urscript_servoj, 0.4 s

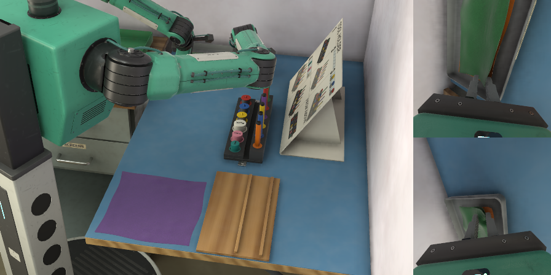R joints 74 19 -92 61 -111 45 -68, 820 -82 36, 48 25 -84, -75 -39 -54, 18. L joints 87 17 -116 81 55 -69 17, 722 108 37, 48 25 -84, -75 -39 -54, 18. Torso joints 639. Base. Camera -768 -1149 1158, 63 49 -60, 62 -79 0
servoj([1.2993, 0.3382, -1.6120, 1.0629, -1.9407, 0.7872, -1.1953]) # right
rq_move(213) # right
servoj([1.5195, 0.2912, -2.0184, 1.4159, 0.9676, -1.2000, 0.2995]) # left
rq_move(213) # left
set_torso([0.639])
set_base([0.000, 0.000, 0.0000])

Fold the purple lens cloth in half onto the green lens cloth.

servoj([1.3175, 0.3698, -1.6134, 1.1249, -1.9501, 0.8133, -1.1641]) # right
servoj([1.5412, 0.2990, -2.0096, 1.4587, 0.9806, -1.2266, 0.3115]) # left
set_torso([0.642])
set_base([0.000, 0.000, 0.0005])
